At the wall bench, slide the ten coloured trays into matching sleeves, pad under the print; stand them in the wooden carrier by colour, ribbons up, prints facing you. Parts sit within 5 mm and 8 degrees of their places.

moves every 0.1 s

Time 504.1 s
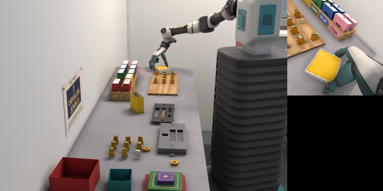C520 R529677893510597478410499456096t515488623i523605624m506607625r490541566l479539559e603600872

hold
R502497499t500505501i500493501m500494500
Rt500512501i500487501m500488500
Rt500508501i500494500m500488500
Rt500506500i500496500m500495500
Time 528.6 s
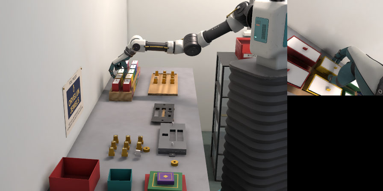C520 R465660783501600500400501509043t514518624i523575625m507576625r490541559l478541554e567609762

R502486499r500500503l501499504
R503478497502499500500t501488500i500512500m500512500r500500502l500500503
R505473492505497498500t501487500i500513500m500513500r500500502l500500502
R509471483511494496500r500500502
R514468473519492494500t500495500r500500502
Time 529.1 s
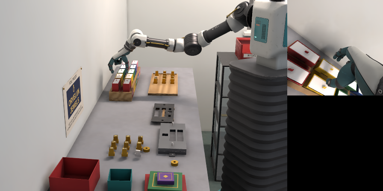C520 R466650780503600508400503505067t515506624i523588625m507588625r490540563l478539559e568610764

R520467467525492494500r500500502l501500501
R526463465528493495500r500500502
R532461468527497496500
R537461473524502498500
R541462477521505501500
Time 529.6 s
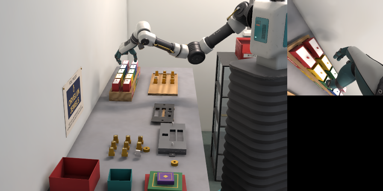C520 R480631765508586551400509500070t515504624i523589625m507589625r490540566l479539560e571620752

R545465480518508502500
R547472484515510503500
R546479487511511503500
R539489491507510502500
R528499494504508502500
